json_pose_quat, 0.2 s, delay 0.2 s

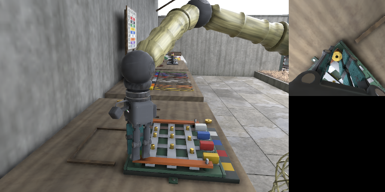R 853 129 72, 0 1 -100, 29 -96 -1, 25. Base. Camera 907 664 373, -13 -96 -26, -99 13 1
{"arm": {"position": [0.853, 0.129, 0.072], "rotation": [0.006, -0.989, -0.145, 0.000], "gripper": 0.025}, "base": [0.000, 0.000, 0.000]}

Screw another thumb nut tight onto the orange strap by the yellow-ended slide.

{"arm": {"position": [0.854, 0.129, 0.073], "rotation": [0.003, -0.957, 0.292, 0.000], "gripper": 0.000}}
